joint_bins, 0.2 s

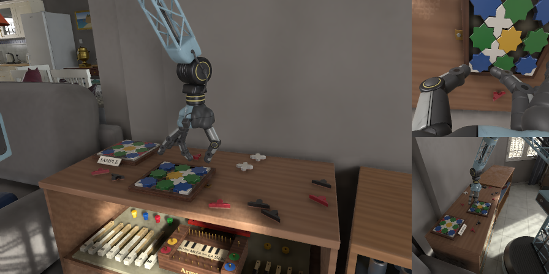R joints 32 49 -8 101 12 30 -119, 591 -417 75, 1 0 -100, 33 95 0, 40, tips 0 -33 176, 30 124 157, 0 31 178, -30 124 157. Torso joints 510. Base. Camera -278 -477 422, 95 4 -31, 3 -100 -4

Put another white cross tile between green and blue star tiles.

134 138 125 102 129 144 118 70 128 128 128 128 128 128 128 128 128 128 128 128 128 128 128 128
